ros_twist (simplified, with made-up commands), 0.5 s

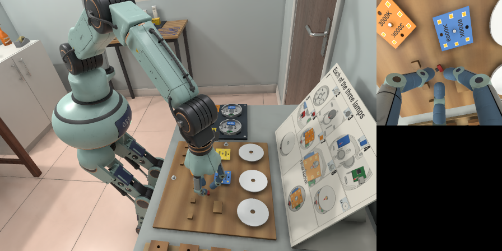R 475 -351 46, 0 0 -100, 71 -70 0, 17, tips 0 -17 147, 14 8 147, -14 8 146. Base. Camera 596 -784 617, -25 75 -61, 97 20 -14

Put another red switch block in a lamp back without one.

twist: {linear: {x: 0.003, y: -0.001, z: -0.001}, angular: {x: 0.00, y: 0.00, z: 0.49}}
gripper: {position: 0.017}
thumb: {thumb_x: 0.000, thumb_y: 0.000, thumb_z: 0.000}
index: {index_x: 0.000, index_y: 0.000, index_z: 0.000}
middle: {middle_x: 0.000, middle_y: 0.000, middle_z: 0.000}
cmd_vel: {linear: {x: 0.000, y: 0.000}, angular: {z: 0.000}}
